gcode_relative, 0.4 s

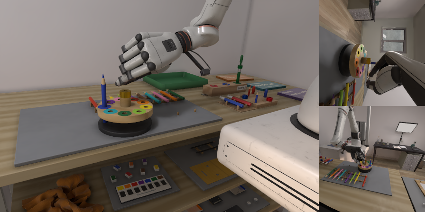R 525 223 120, 57 58 -58, -62 77 15, 4, tips 21 48 177, 23 85 178, 9 62 105, -14 57 94, -31 56 84. Base. Camera -51 464 273, 79 -50 -35, -52 -85 4

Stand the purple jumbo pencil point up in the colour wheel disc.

G91 G1 X46.5 Y-40.4 Z-29.8 A-12.2 B12.3 C-22.2 S4.6
